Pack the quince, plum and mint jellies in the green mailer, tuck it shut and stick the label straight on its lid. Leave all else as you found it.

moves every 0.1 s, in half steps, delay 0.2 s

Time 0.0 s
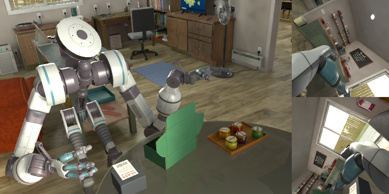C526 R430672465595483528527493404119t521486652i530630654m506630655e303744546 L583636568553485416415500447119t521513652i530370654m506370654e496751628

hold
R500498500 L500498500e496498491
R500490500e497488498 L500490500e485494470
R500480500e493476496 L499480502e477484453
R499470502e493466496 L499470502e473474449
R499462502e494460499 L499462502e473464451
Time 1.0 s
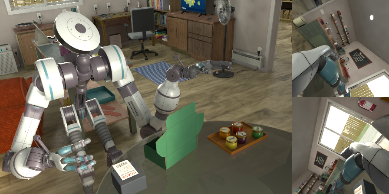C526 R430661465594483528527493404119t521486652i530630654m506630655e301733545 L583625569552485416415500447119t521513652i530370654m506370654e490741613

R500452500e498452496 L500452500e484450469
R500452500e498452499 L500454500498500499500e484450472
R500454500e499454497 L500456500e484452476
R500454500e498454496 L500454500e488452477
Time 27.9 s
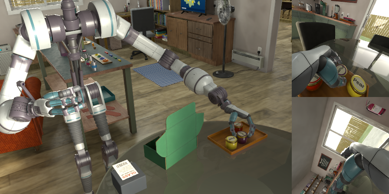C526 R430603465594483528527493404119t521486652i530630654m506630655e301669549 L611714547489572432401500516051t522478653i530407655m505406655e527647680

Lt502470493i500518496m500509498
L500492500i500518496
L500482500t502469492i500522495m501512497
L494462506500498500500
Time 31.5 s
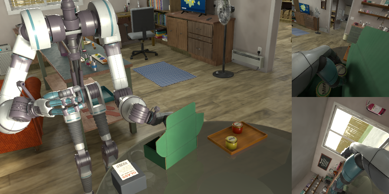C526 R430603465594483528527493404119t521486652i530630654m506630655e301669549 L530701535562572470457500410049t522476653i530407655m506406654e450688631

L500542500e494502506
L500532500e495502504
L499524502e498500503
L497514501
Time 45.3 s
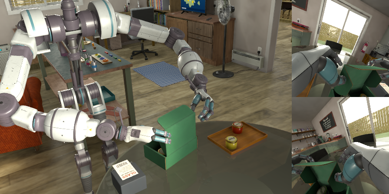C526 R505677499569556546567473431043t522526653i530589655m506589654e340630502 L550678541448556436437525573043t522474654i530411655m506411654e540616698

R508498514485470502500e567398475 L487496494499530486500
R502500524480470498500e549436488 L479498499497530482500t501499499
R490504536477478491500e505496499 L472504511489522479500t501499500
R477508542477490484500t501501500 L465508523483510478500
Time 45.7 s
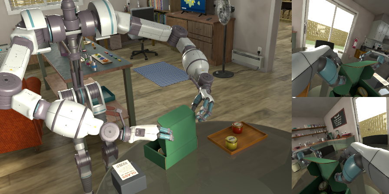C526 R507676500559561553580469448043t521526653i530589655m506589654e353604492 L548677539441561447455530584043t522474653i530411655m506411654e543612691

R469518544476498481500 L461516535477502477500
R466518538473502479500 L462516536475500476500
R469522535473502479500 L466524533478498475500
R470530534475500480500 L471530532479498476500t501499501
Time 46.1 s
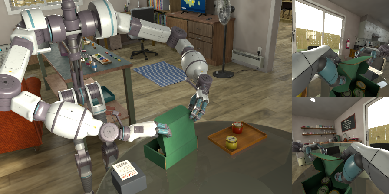C526 R502678508560565547580452464043t521526653i530590655m506589654e345616496 L541679544447565445471547584043t522474653i530411655m506411654e539619698

R474534528475498483500i500498499 L473534530481500477500e445566541
R475538527476498486500i500497499 L475536529482502475500e446564535
R476540525475498487500 L476538528485502475500
R476542525474498489500 L478540524487502476500
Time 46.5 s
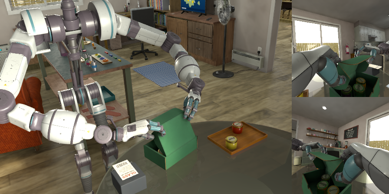C526 R498683513567565537574439473043t521527653i530591655m506589654e336629502 L537684550457565438479560577042t522473653i530410655m506411654e532627705

R481534519477498491500 L483534520489502479500i500501500
R486530515483500494500t501501500i501497500 L486528515492500481500
R493520508489500496500 L492518509
Lt500500499
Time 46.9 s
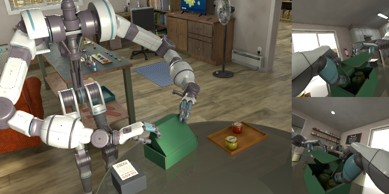C526 R493690517571565527570430486043t521526653i530590654m506589654e330640509 L533692554466565432491570571043t522473654i530410655m506411654e523637710

L501502498500502500500
hold
Rt501502499i499497499 L500500500500500500500t501499500
Lt501498500
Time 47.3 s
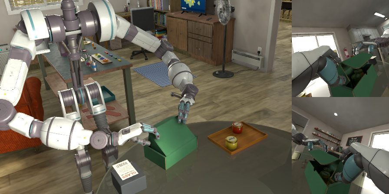C526 R492693518572565523568428489043t522526653i531590655m506589654e329643511 L532694555470566431495571570043t521474653i530410655m506411654e520639711

Li500501499
L502500501t501500500i500499499m500498500
Rt500503500i500498500m500499500 L515492509502498504500t501502500i500497499m500496500
Rt500505500i500497500m500498500 L528486519505496508500m500497500
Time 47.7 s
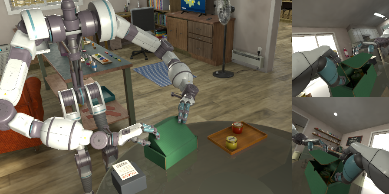C526 R492693518572565523569428489043t522526653i530590654m506589654e329643511 L532694556470566431495571570043t521474653i530411655m506411654e520639711

L522480522510492515500t501502500i500498501
Ri500496500 L505480519516488524500t500501500
Rt501504500m500499500 L492480514517484529500
Ri500495500m500498500 L488480512519482530500
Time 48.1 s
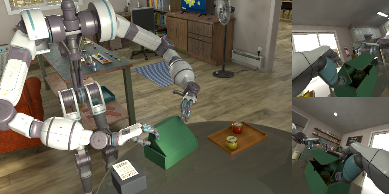C526 R492693518572565523569428489039t521529653i530590655m506587654e329643511 L536691559467566433487567573048t522476653i530407654m506407654e523631714

L488482512519482530500
Rt500501500i500496499m500499500 L488480512519484530500
Ri500497499 L488482512517484529500
Rt501500500i500498499m500501500 L488482509517482529500
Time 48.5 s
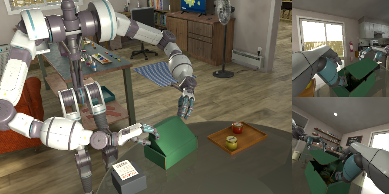C526 R492693518572565523568428489037t521530653i530589655m506586654e329643511 L533687562461568438465552578049t522476653i530408655m506407654e528620718

Rt501499500 L479482499517482529500
L470484484518480527500
Ri500498500 L456488464520480526500
L447492452518480525500
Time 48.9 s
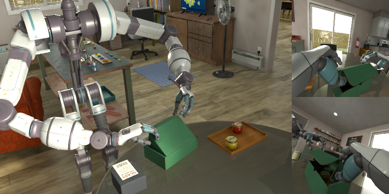C526 R492693518572565523569428489038t521529653i530589654m506586654e329643511 L529683563454566441447533578049t522477653i530408655m506407654e531612718

L448498450516482519500
L458506458512488514500
L472514469506494506500
L486520477
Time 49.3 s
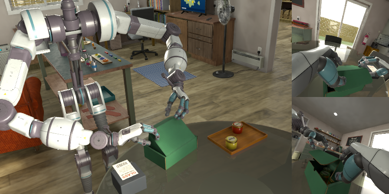C526 R492693518572565523569428489039t521529653i530590655m506587654e329643511 L519683554452566443433514573049t522477653i530408655m506407654e535614711

Ri500498500 L495518490500498500500
L500506496
hold
hold
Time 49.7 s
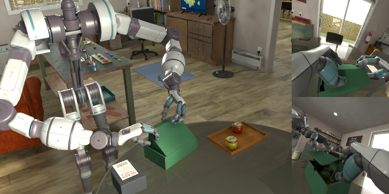C526 R492693518572565523569428489039t521528653i530589655m506587654e329643511 L517686550452566443431512571049t522477653i530408655m506407654e533619709

R500498500i500499500 L497506501488500488500t500498500i500502500e469542516
R499498497t501500500 L495514501474500477500t500495500i500506500
R498498496t500499500i500501500 L494520506466500470500t499491500
R496496495m500501500 L499516506463500468500t499496500i500506500
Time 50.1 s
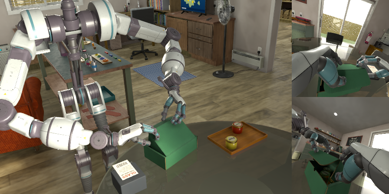C526 R492693518572565523569428489039t521528653i530589655m506587654e329642511 L516686550455566440432518571048t522476653i530409655m506407654e527627712

R490494489500502500500t500499500i500502500m500502500 L500516504463498468500t499496500i500506500
R482490475500506500500t500499500i500502500m500502500 L500520504463498468500t499496500
R473486467498510499500t500498500m500503500 L498520503466498468500
R469484474494520499500 L499516502469498470500t498500500i500502500m500501500
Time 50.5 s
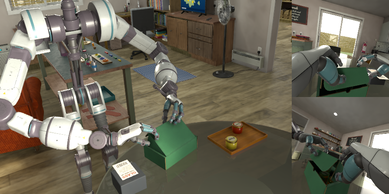C526 R491692516572565523569428489042t521527653i530591655m506588654e327642510 L516689550468557425439548563038t523470653i530417655m506407654e500654718

R468488483492526498500m500502500 L500514500473498475500t498496499i500505499m500503500
R466496491490530497500i500499500 L499516502476500481500
R468496490490530497500 L498520503480500483500
R469502493490530497500 L497524505483500485500t498495499i500507499m500502500
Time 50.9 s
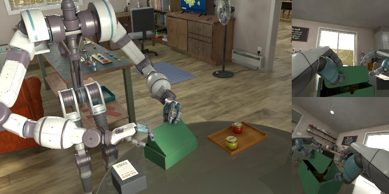C526 R484689511575565510566427482045t521525653i530592655m506590654e316653522 L516691550478546414450570551034t524468653i530418655m506409654e478670714

R469502493491530495500t501500500 L494526506485500486500t498494498i500507498
R465506495491530495500 L494526506487500487500t499493498i499508498m500502499
R473506495492524498500 L496518502489500491500t499491498i499508498m500502499
L500508500i499508498
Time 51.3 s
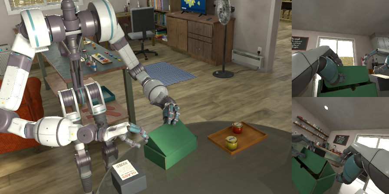C526 R478689509576564492560424474045t521525653i530591655m506591654e310671547 L515694551481538409457580542031t523466653i530419655m506411654e467676709

R499502497498504499500 Lt499492499i500509498m500502500
R503504499 Lt499492498i500510497
Lt499491498i500510497m500502500
Lt499490497i500510497m500502499
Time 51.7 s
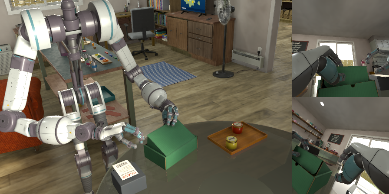C526 R475690508576563484558423472045t522525653i530591655m506591654e310675555 L515696551482535408459582539025t523463652i530421655m506413653e465678708

Lt499490497i500510497m500502499
Lt499493498i500509498m500501500
Re502504508 Lt499496499i499508498
Lt498497500i499507499m500499501
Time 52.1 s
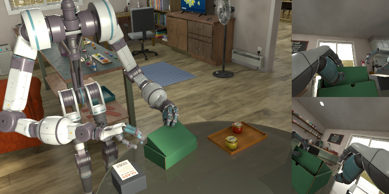C526 R475690508576563484558423472045t522525653i530591655m506591654e310676555 L515696551482535408459582539020t524460651i530423654m506416653e465678708

Re506510517 Lt498499500i499505499
Lt498501500i500503499m500498500
Re507512523 Lt498502500i500502499m500498500
Lt498503501
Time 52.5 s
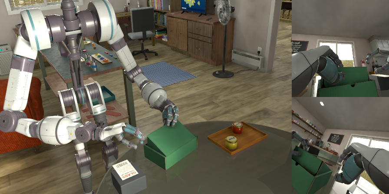C526 R475690508576563484558423472045t522525653i530591655m506591654e311677557 L515696552482535408459582539021t524461652i530423655m506415654e465677708

Re510514527 Lm500499501
Re510516530 Lt498500500
R500502500e513520536
Re516520535 Lt498500500i500501500
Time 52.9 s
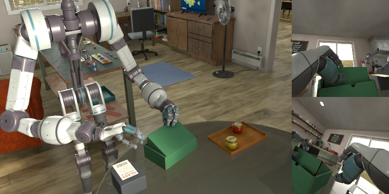C526 R475690508576563484558423472045t522525653i530591655m506591654e312679562 L515696552482535408459582539026t523464653i530423654m506413654e465677708

Re521522543 Lm500499500
Rt500501500i500498500m500499500e524522549 L501500498502498501500i500501500
R494502499498502499500t500505500i500494500m500495500 L501500498511500509500t499500500i500501500m500499500
R485506498496502500500t500508500i500491500m500492500 L500500500522502518500t500500499i500500499m500501500
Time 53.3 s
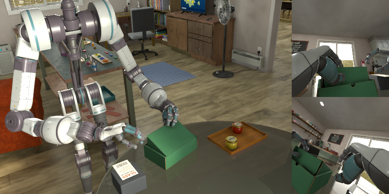C526 R475690508576563485558423472045t522525653i530591655m506591654e315682567 L515696552482535408459582539026t523464653i530423655m506413654e465677708

R476510497494498499500t500510500i500494500m500490500 L499500502528502524500i500499500m500499500
R473510498493494496500t500504500i500494500m500495500 L496502502529500525500t500501500
R466516494493492496500t500503500m500496500e418392334 L496504502529500525500t499501500i500499500m500498500
R457520490493494496500i500497499m500499499e430380337 L493510503530500527500t500503501i500499500m500498500
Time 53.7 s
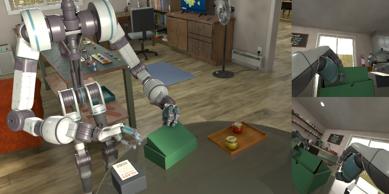C526 R473691508577562483557422474030t522532653i530583655m506583654e312682568 L515696552478544413452572549028t524465653i530421654m506412654e475671714

R453520493493498496500t501511498i500492498m500496499e446410395 L492518505530500527500t499507500i500493499m500495499
R454516495492504493500t500502500i500499500m500499500e460458469 L494522506528500524500t498510500i500487499m500493499
R461514502492514493500t500505499i500497500m500499500e471510536 L497522505523500521500i500489500m499493500
R466512503492526493500t499496501i500504501m500501501e479548585 L498526503520500517500
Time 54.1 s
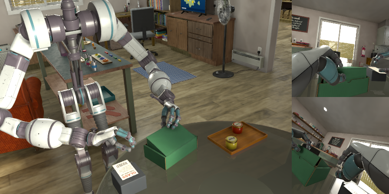C526 R464694506579558481555419480017t522539653i530576654m506578654e296661541 L513699553468557424439548563039t523470653i530416654m506405654e498654719

R470512503494536494500e492570621 L500526500515500514500
R474510501493540496500e506580649 L502522497509500508500
R478508501495542497500e523578656 L502514497504500505500m499501500
R480510502495542497500e531566647 L500512500503500502500m499501500
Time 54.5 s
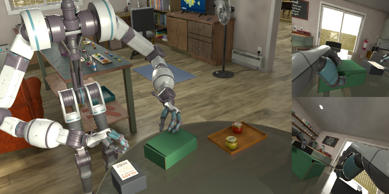C526 R457696506577553464547415475021t522537653i530579655m506579655e294672561 L512703554462562431434534567052t522476653i530407655m506399654e507648718

R482508503495542497500e539552626 Lm499502500
R484506500494544499500e545542611 Lm499503500
R487508502497544498500 Lm499504500
R490506501497542498500 Lm499504500
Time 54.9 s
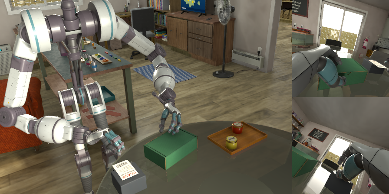C526 R452698506565550443537414466022t521537653i530579655m506579655e301683587 L513704554461562432434533568053t522476653i530407655m506399654e508647717

R492506502496538500500 Lm498505500
R492506502496534500500
R495504501497524501500 Lm498506500
Lm499506500
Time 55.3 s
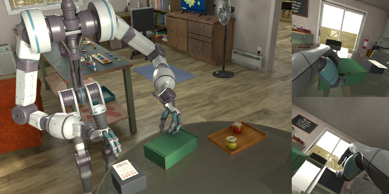C526 R449699506548548426526412460022t521537653i530579655m506579655e311688602 L513704554461562432434533568053t522476653i530407655m506400654e508647717

hold
Lm499507500
L500506500
Lm499506499
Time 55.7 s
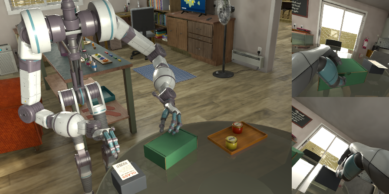C526 R448699505542547423523412459022t521537653i530579655m506579655e314689605 L513704554461562432434533568052t522476653i530407655m506401655e508647717

hold
R509510485
R518524466
R525528454 Lm500506499
R524524456
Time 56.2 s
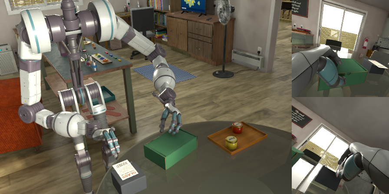C526 R449701504542547423523412459022t521537653i530579655m506579655e316689602 L513704554461562432434533568051t522476653i530407655m505402655e508647717

R523516462e525502466 Lm500505499
R518508471
R511502481
R504502493500500500500
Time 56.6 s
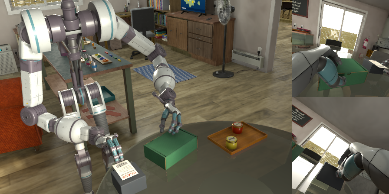C526 R454705495542547422523412459022t521537653i530579655m506579655e321690595 L513704554461562432434533568051t522476653i530407655m506403655e508647717

hold
Lm499504499
hold
Rt500504500i500497500m500497500 L500498500t500499500i500503500m500505499
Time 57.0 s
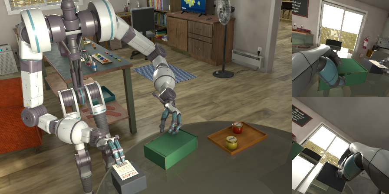C526 R454705494542547422523412459022t521537653i530579655m506579655e322690595 L513704554461562432434533568051t522476653i530407655m506403655e508647717

Rt500506500i500494500m500495500 L500484500t500495500i500506500m500507500
Rm500495500 L500470500501502503500t500492500i500509500m500509500
Rt500505500i500494500m500495500 L501460498498502508500t499490500i500511500m500509500
Rt500504500i500494500m500495500 L508462495498504515500t499491500i500511500m500510500
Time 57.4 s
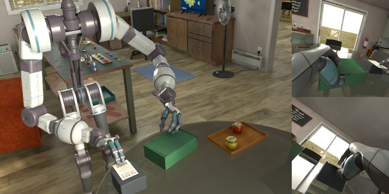C526 R455705494542547422523412459013t522542653i530575655m506575655e322690595 L513702554461562433434532568041t522472653i530413655m506409654e510645718

Rt500504500i500494500m500495500 L520470491496508526500t500491500i500505500m500511500
Rt500505500i500494500m500494500 L534474483497514533500t500492500i500505500m500510500
Rt500505500i500495500m500494500 L545480476499516537500t501498499i500505499m500501500
Rt500503500i500498500 L553480471500516531500t500502500i500501500m500500501e584428438
